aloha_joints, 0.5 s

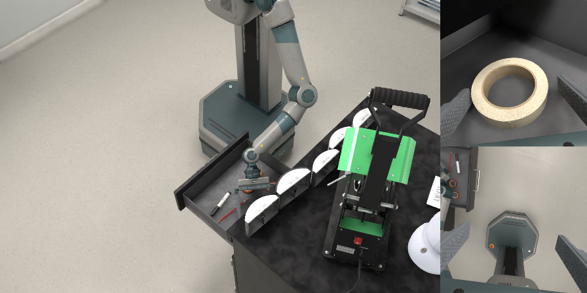R joints 147 -7 -115 40 -30 115 -131, 519 59 881, 0 0 -100, 0 -100 0, 128. L joints 9 38 -22 74 -21 -51 87, 614 644 23, 56 62 -55, 75 -67 0, 128. Torso joints 664. Camera 1329 1315 1767, -40 -47 -79, -70 71 -7
[0.154, 0.666, -0.379, 1.285, -0.360, -0.890, 1.511, 1.00, 2.567, -0.131, -2.000, 0.705, -0.519, 2.006, -2.287, 1.00, 0.664]

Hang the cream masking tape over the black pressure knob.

[0.170, 0.668, -0.378, 1.237, -0.356, -0.850, 1.511, 1.00, 2.568, -0.130, -2.000, 0.705, -0.518, 2.006, -2.287, 1.00, 0.664]
